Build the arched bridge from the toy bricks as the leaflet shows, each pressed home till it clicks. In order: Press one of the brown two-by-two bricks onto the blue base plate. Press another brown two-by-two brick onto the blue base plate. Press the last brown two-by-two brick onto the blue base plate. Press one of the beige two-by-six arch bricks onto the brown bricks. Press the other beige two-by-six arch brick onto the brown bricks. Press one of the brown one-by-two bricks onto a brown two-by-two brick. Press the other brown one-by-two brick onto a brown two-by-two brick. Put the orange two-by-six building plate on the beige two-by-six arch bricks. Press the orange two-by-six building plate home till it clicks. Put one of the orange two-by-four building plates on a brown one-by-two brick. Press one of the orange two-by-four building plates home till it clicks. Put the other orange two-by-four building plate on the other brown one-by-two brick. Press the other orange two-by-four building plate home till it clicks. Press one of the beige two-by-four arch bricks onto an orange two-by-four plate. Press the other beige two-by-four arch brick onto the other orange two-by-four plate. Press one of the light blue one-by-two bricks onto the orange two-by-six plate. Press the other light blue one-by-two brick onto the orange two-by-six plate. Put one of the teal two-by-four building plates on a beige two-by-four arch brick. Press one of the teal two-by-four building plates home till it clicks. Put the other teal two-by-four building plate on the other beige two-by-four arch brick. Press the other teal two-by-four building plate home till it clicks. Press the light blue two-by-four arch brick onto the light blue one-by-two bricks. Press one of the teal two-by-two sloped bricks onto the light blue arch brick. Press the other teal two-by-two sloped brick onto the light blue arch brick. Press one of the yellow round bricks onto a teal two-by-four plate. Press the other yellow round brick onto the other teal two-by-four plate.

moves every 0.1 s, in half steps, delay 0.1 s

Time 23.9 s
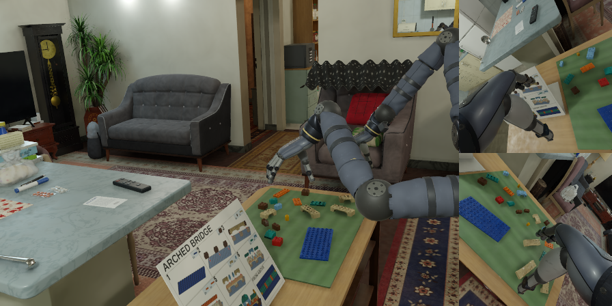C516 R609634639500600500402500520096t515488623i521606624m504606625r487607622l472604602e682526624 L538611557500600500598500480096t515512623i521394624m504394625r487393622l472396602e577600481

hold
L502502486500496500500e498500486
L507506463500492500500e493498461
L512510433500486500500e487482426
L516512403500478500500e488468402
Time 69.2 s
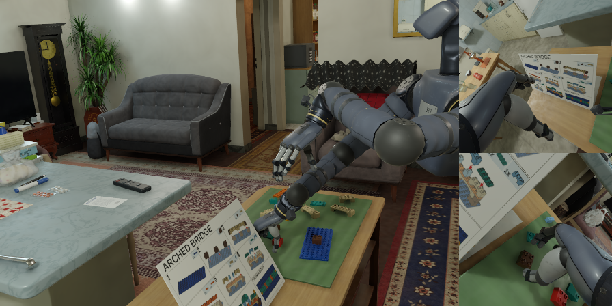C516 R517682579495600501401495515053t515513624i524580626m506581625r490541566l479539560e599622636 L538597530500600500593500537096t515512623i521394624m504394625r487393622l472396602e584560461

R505458505
R521444523498510496500
R540440539497518492500
R538440537499516492500e495482526
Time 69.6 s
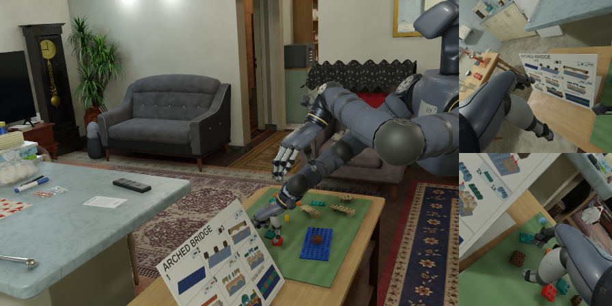C516 R520672582497600501402497520053t515513624i524580626m506581625r490541566l479539560e599620640 L538597530500600500593500537096t515512623i521394624m504394625r487393622l472396602e584560461

R525444525499512494500e488478515
R513466512
hold
R504500500
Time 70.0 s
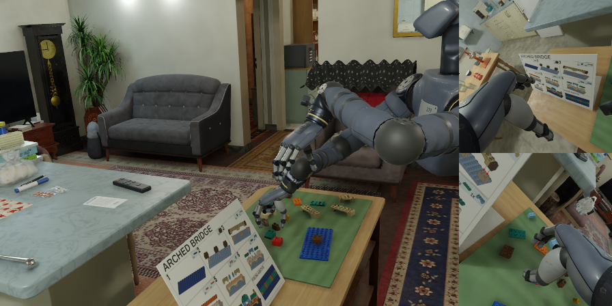C516 R524663586500600499404500526053t515513624i524580626m506581625r490541566l479539560e600618646 L538597530500600500593500537096t515512623i521394624m504394625r487393622l472396602e584560461

hold
R504504500
R502524500
R498546498
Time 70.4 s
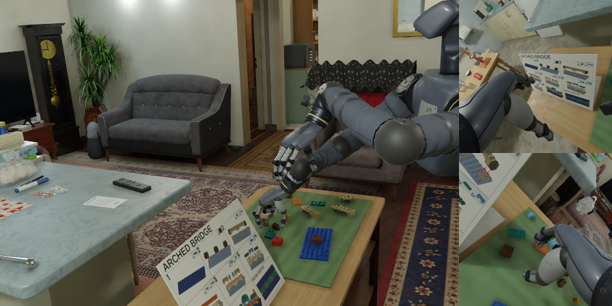C516 R524663586500600500404500526053t515513624i524580626m506581625r490541566l479539560e599618646 L538597530500600500593500537096t515512623i521394624m504394625r487393622l472396602e584560461

R482560482502490504500
R468564464503480508500
R472560464501482508500
R481550478499488506500
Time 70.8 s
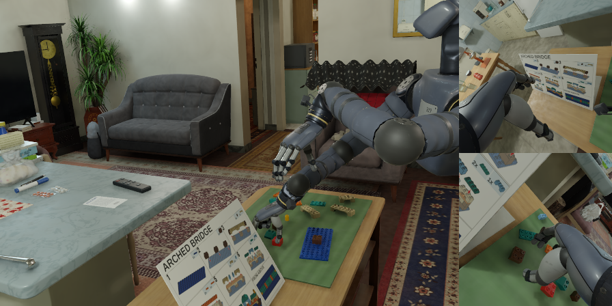C516 R519676581497600501402497518053t515513624i524580626m506581625r490541566l479539560e600620640 L538597530500600500593500537096t515512623i521394624m504394625r487393622l472396602e584560461

R493528489500494504500
hold
R504500500
hold
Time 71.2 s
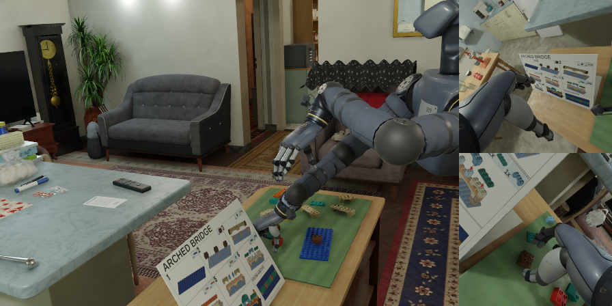C516 R517681579495600501401495514053t515513624i524580626m506581625r490541566l479539560e600622636 L538597530500600500593500537096t515512623i521394624m504394625r487393622l472396602e584560461

R502498500
R502482500
R505462505500502500500e484482502
R519446524500510496500e488480519
R531438544499518494500e494482530
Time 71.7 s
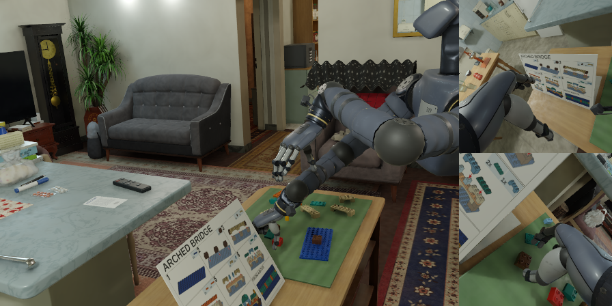C516 R517677579495600501401495515053t515513624i524580626m506581625r490541566l479539560e599621638 L538597530500600500593500537096t515512623i521394624m504394625r487393622l472396602e584560461

R529438540499516494500
R521444527499512494500
R513466512
hold
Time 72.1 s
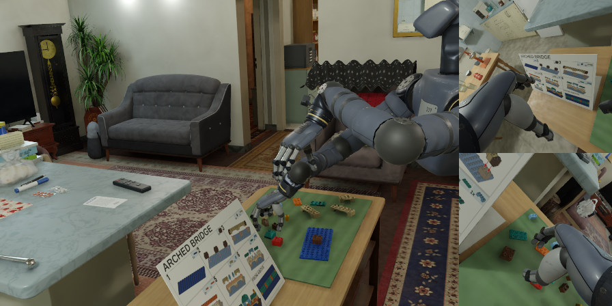C516 R523664587499600500403499526053t515513624i524580626m506581625r490541566l479539560e599618645 L538597530500600500593500537096t515512623i521394624m504394625r487393622l472396602e584559461

hold
R502500502
hold
hold
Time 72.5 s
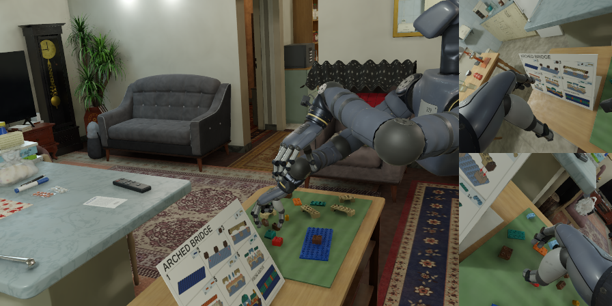C516 R523663587500600500403500526053t515513624i524580626m506581625r490541566l479539560e599617646 L538597530500600500593500537096t515512623i521394624m504394625r487393622l472396602e584560461

hold
hold
hold
R504524502
R500548498
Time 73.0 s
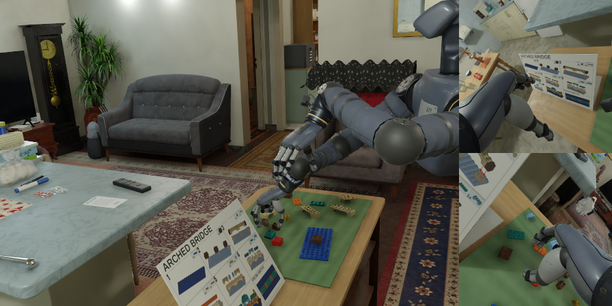C516 R523663587500600500403500526053t515513624i524580626m506581625r490541566l479539560e599617646 L538597530500600500593500537096t515512623i521394624m504394625r487393622l472396602e584559461

R488562478502492504500
R475564461501482508500
R476560461501484508500
R487550474501490506500
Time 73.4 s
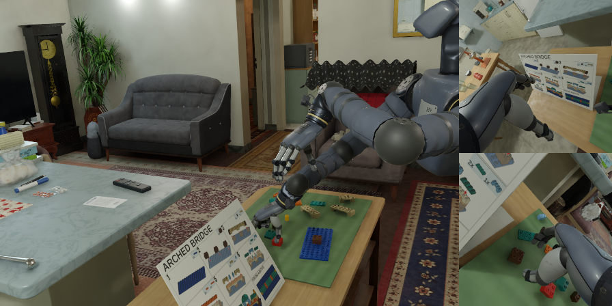C516 R519676582497600501402497518053t515513624i524580626m506581625r490541566l479539560e600620640 L538597530500600500593500537096t515512623i521394624m504394625r487393622l472396602e584559461

R497528488500494504500e489498473
R502508498
hold
hold
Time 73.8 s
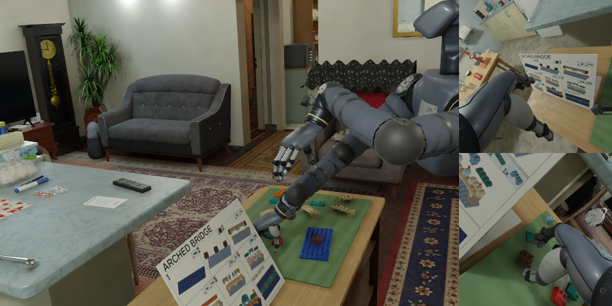C516 R517681579495600501401495515053t515513624i524580626m506581625r490541566l479539560e599621637 L538597530500600500593500537096t515512623i521394624m504394625r487393622l472396602e584560461

hold
hold
R504482500
R505460505500502500500
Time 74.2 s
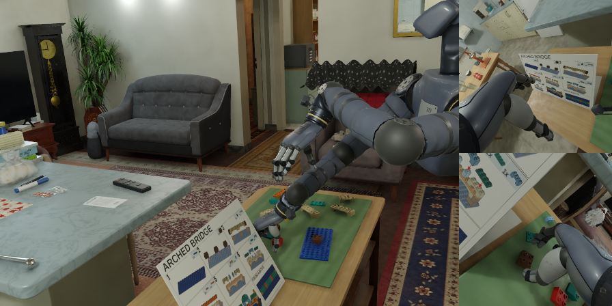C516 R517681579495600501401495515053t515513624i524580626m506581625r490541566l479539560e599621637 L538597530500600500593500537096t515512623i521394624m504394625r487393622l472396602e584560461

R522446521500510496500
R538440537499518492500
R536438535499516492500
R523444525499512494500e486480514
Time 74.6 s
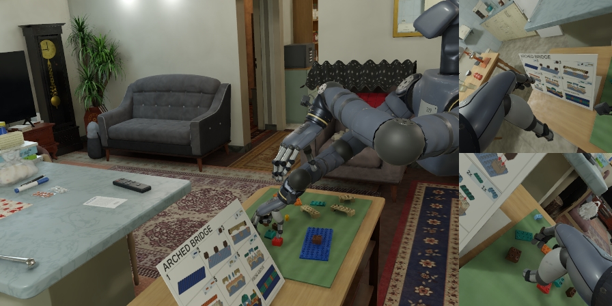C516 R522669584498600500403498524053t515513624i524580626m506581625r490541566l479539560e600620642 L538597530500600500593500537096t515512623i521394624m504394625r487393622l472396602e584560461

R513466512
R506490503
hold
hold
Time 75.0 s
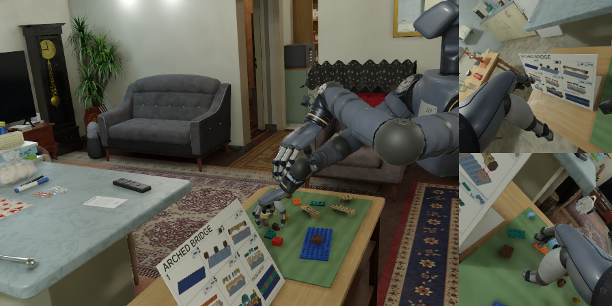C516 R524663586500600500404500527053t515513624i524580626m506581625r490541566l479539560e599618646 L538597530500600500593500537096t515512623i521394624m504394625r487393622l472396602e584560461

R504522502
R500548498500498502500
R484564480502490504500
R468564464501482508500
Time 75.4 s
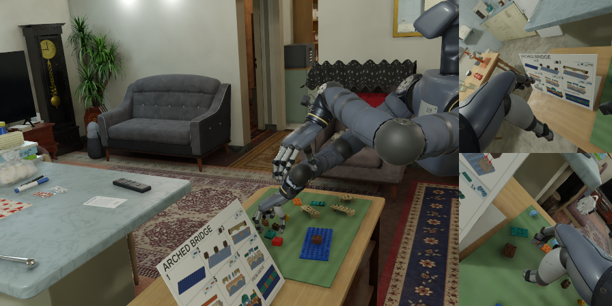C516 R523669586500600500403500526053t515513624i524580626m506581625r490541566l479539560e600619645 L538597530500600500593500537096t515512623i521394624m504394625r487393622l472396602e584560461

R472558466501482508500
R483550478501488506500
R493528489
R502508498500498502500
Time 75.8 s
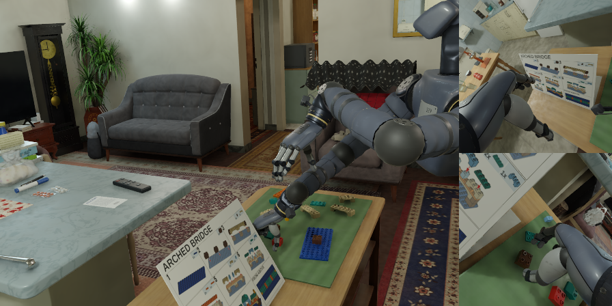C516 R517681579496600501401496515053t515513624i524580626m506581625r490541566l479539560e600622637 L538597530500600500593500537096t515512623i521394624m504394625r487393622l472396602e584560461

R504500500
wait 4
R502500500
hold
hold
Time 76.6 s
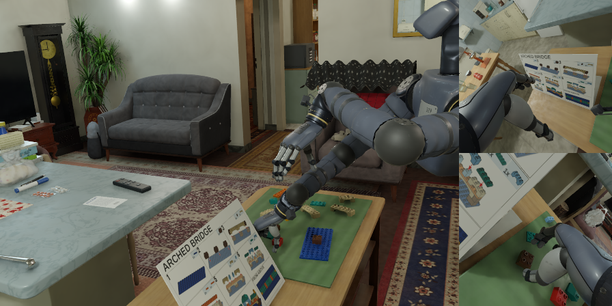C516 R517681579495600501401495515053t515513624i524580626m506581625r490541566l479539560e600622636 L538597530500600500593500537096t515512623i521394624m504394625r487393622l472396602e584560461

R504500500
hold
R504490500
R504472502e484482496
R512454514498506498500e485480510
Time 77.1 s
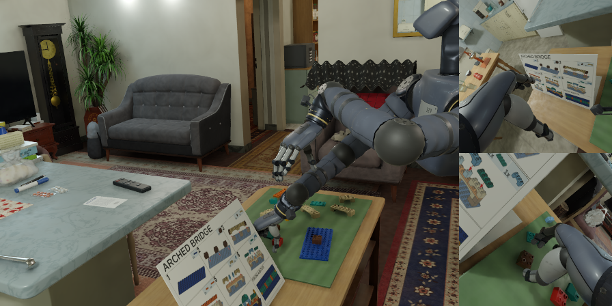C516 R517681579495600501401495515053t515513624i524580626m506581625r490541566l479539560e600622636 L538597530500600500593500537096t515512623i521394624m504394625r487393622l472396602e584560461

R528442536499516494500
R533438544499518492500
R526438535499514494500
R516454520500508496500
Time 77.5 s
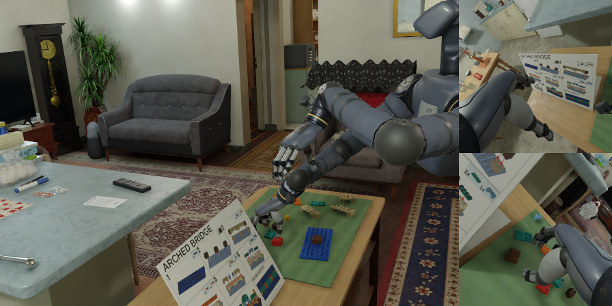C516 R521669585498600500403498523053t515513624i524580626m506581625r490541566l479539560e599619644 L538597530500600500593500537096t515512623i521394624m504394625r487393622l472396602e584560461

R509480507
R504496502500500498500
hold
hold
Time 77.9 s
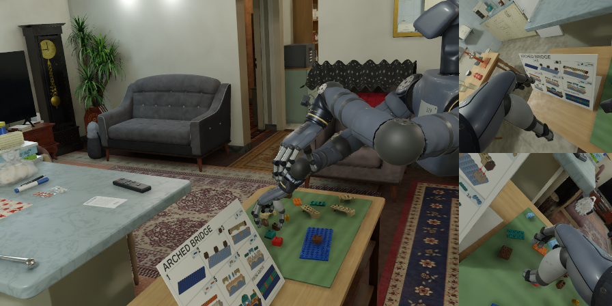C516 R523663587500600500404500527053t515513624i524580626m506581625r490541566l479539560e599618646 L538597530500600500593500537096t515512623i521394624m504394625r487393622l472396602e584560461

hold
R504524500
R500548496500498502500
R487562476502490504500
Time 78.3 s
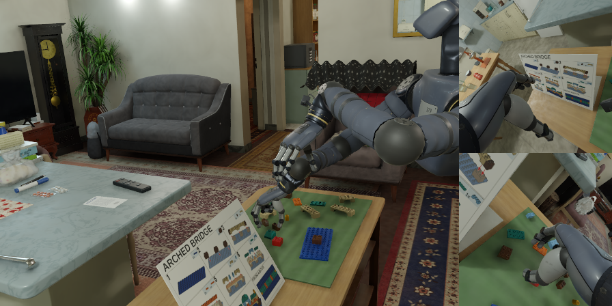C516 R523664587500600500404500527053t515513624i524580626m506581625r490541566l479539560e600618646 L538597530500600500593500537096t515512623i521394624m504394625r487393622l472396602e584560461

R475564459501482508500e484504448
R476560461501484508500
R485548474501488506500
R495528487
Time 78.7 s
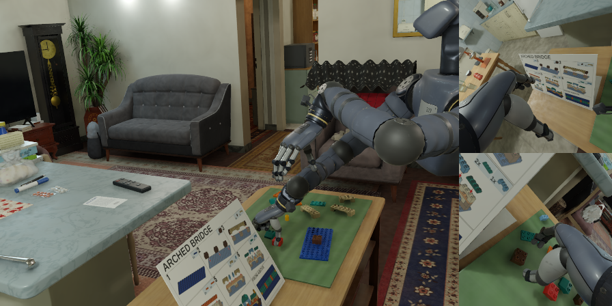C516 R518678581497600501402496517053t515513624i524580626m506581625r490541566l479539560e599621639 L538597530500600500593500537096t515512623i521394624m504394625r487393622l472396602e584560461

hold
hold
hold
R502482500
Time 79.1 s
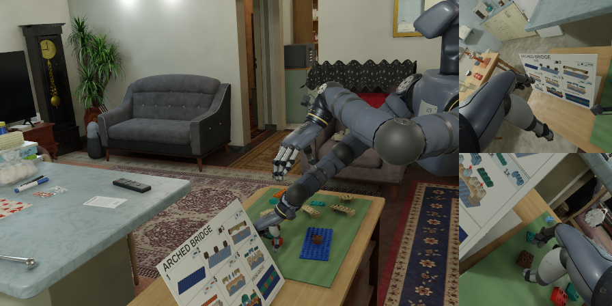C516 R517681579495600501401495515053t515513624i524580626m506581625r490541566l479539560e599621636 L538597530500600500593500537096t515512623i521394624m504394625r487393622l472396602e584560461

R505460505500502500500
R519444524498510496500
R531440542499518492500
R529440540499516494500e491480525
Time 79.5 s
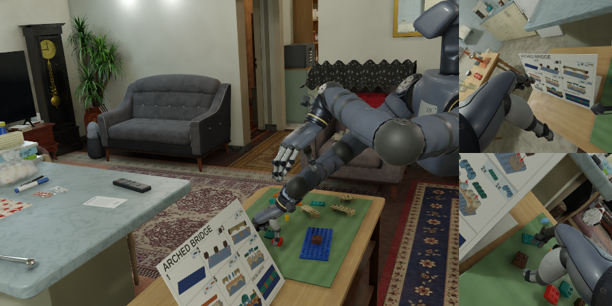C516 R519674581496600501402496518053t515513624i524580626m506581625r490541566l479539560e599620640 L538597529500600500593500537096t515512623i521394624m504394625r487393622l472396602e584560461

R521444527498512496500
R510466513
hold
R504500500
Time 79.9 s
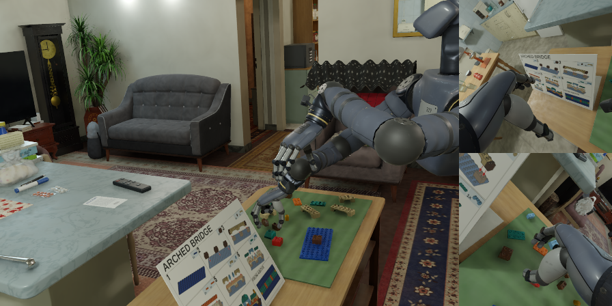C516 R523663587499600500404500527053t515513624i524580626m506581625r490541566l479539560e599618646 L538597530500600500593500537096t515512623i521394624m504394625r487393622l472396602e584560461

R504500500
R504504502
R502524502
R500546498500498500500
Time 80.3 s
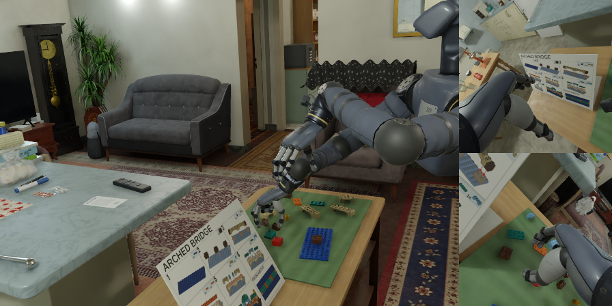C516 R523663587500600500404500527053t515513624i524580626m506581625r490541566l479539560e599617646 L538597530500600500593500537096t515512623i521394624m504394625r487393622l472396602e584560461

R489560476502490504500
R475564459501482508500
R476560461501482508500
R487550476501488506500
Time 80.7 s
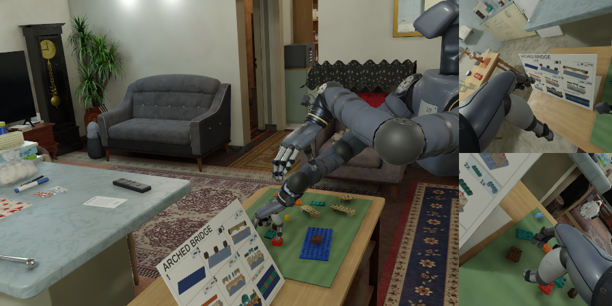C516 R519675583498600500402498520053t515513624i524580626m506581625r490541566l479539560e600621640 L538597530500600500593500537096t515512623i521394624m504394625r487393622l472396602e584560461

R495528489
hold
R504500500
hold
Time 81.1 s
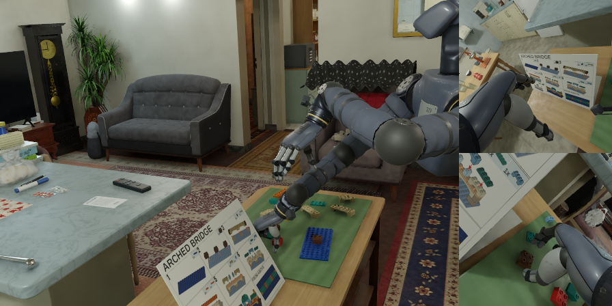C516 R517681579495600501401495515053t515513624i524580626m506581625r490541566l479539560e600622636 L538597530500600500593500537096t515512623i521394624m504394625r487393622l472396602e584560461

R504502500t500505500i500495499m500496500
R502510500
R504518500t500505500i500495500m500496500e490494481
R504524500t500504500i500496500m500496500e490496479
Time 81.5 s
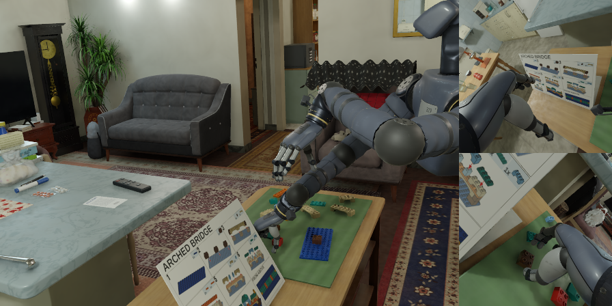C516 R517682579495600501401495515046t515516624i524577625m506578625r490541566l479539560e600622636 L538597530500600500593500537096t515512623i521394624m504394625r487393622l472396602e584560461

R502524502t500504500i500496500m500496500
R504520500i500495500m500496500
R504512500t500503500i500496500m500496500
R504506500t500504500i500496500m500496500
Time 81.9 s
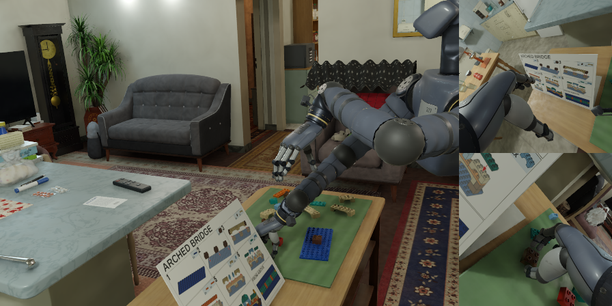C516 R517687579495600501401495515037t515520624i524572625m506573625r490541566l479539560e600623635 L538597530500600500593500537096t515512623i521394624m504394625r487393622l472396602e584560461

Ri500495500m500496500
Rt499504500m500496500
Rt499501500i499500500m500496500
Rt500499500m500496500
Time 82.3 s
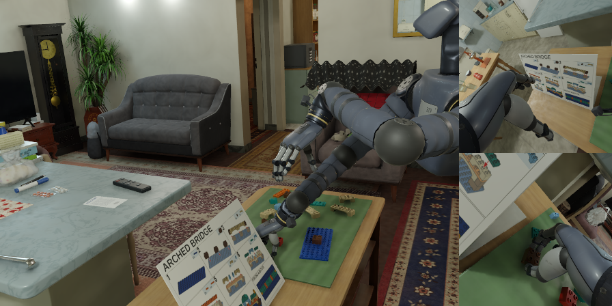C516 R517688579495600501401495515030t515523624i524567625m506569625r490541566l479539560e600623634 L538597530500600500593500537096t515512623i521394624m504394625r487393622l472396602e584560461

Rt501511498i499494499m500496499r500500499l500501499
Rt502523494i499488497m500492497r500500497l500500497
Rt503532489i499484495m500488494l501500497
R508498501500502500500i498485495m500487494r500500497l501500497
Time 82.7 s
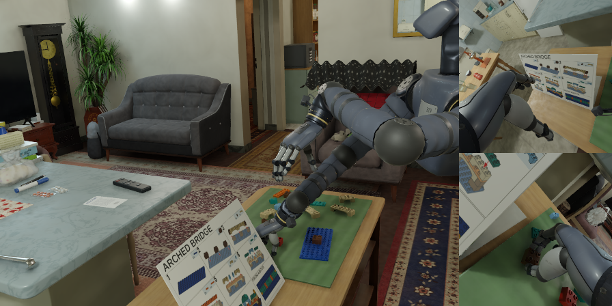C516 R517688579495600501401495515027t515524624i523566625m506567625r490541565l479539559e600623634 L538597530500600500593500537096t515512623i521394624m504394625r487393622l472396602e584560461

R526480501500504500500t503531489i498483495m499486494r500500497l501501497
R552462502500504500500
R584462504500508500500r500500497l500500498
R610470505500510500500l500500498e532516536
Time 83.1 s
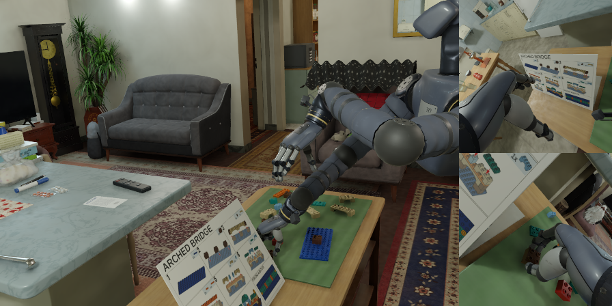C516 R522684579495600501402495517026t515525624i524566625m506567625r490541561l479540555e602624638 L538597530500600500593500537096t515512623i521394624m504394625r487393622l472396602e584560461

R620486504500512500500r500501497l500500498e537520531
R618502504500512500500e540524521
R600514504500510498500t504531489r500501498l500501498
R578520501500508498500
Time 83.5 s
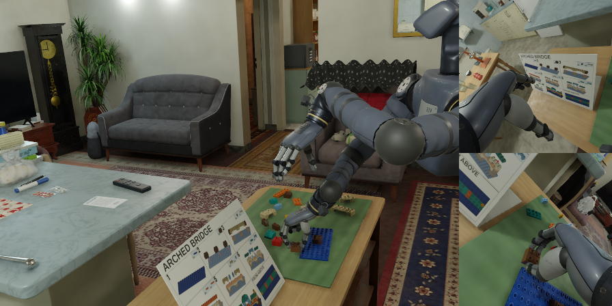C516 R546680580494600501404494526026t515525624i524566626m506567625r490541558l479540553e612629647 L538597530500600500593500537096t515512623i521394624m504394625r487393622l472396602e585560461

R552520502
R532518502500502500500r499501499l500501499
R516510500500502500500
hold
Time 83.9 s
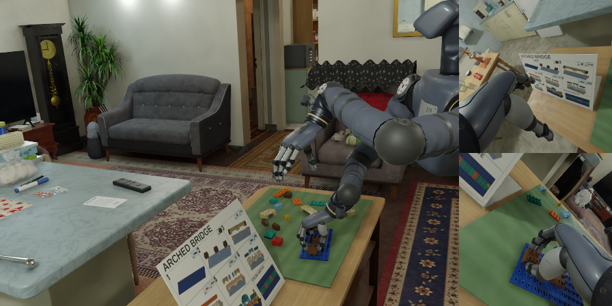C516 R558683580494600501405494529026t515525624i524566626m506567625r490542557l478541551e619633648 L538597530500600500593500537096t515512623i521394624m504394625r487393622l472396602e584560461

hold
hold
R502502502498504502500
R502506502496506502500
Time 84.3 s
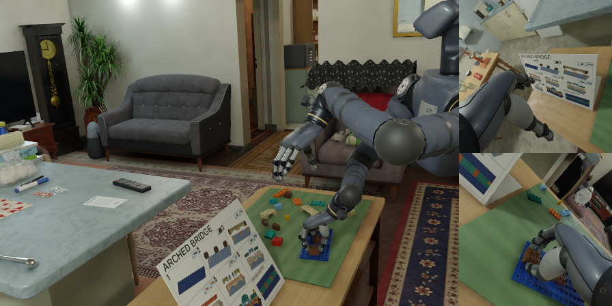C516 R559683580494600501405495530026t515525624i524566626m506567625r490542556l478542551e619633648 L538597530500600500593500537096t515512623i521394624m504394625r487393622l472396602e584560461

R502510502
R502510500
R504510500
R504512500
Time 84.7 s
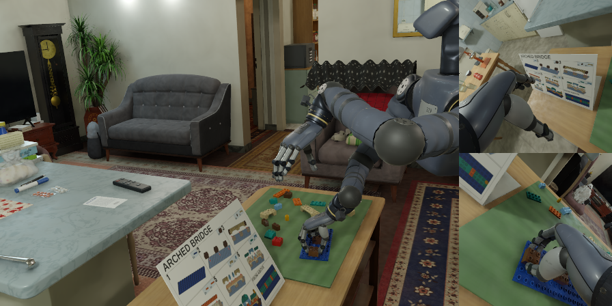C516 R559685580494600499406495533026t515525624i524566626m506567625r490542556l478542551e620634648 L538597530500600500593500537096t515512623i521394624m504394625r487393622l472396602e584560461

R504518502
R504524502
R504522502
hold
